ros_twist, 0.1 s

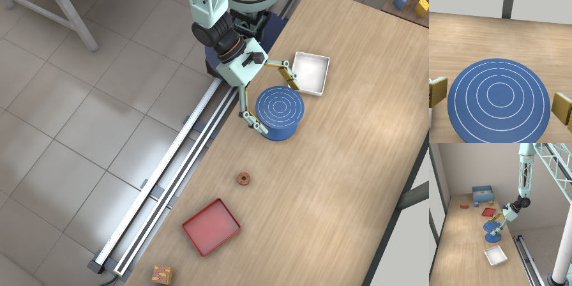R 586 426 104, 9 73 -67, 99 -12 0, 171. Camera 1079 569 1139, -27 -24 -93, -51 86 -8

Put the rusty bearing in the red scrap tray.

twist: {linear: {x: 0.017, y: -0.038, z: 0.129}, angular: {x: 0.00, y: 0.00, z: -0.17}}
gripper: {position: 0.171}
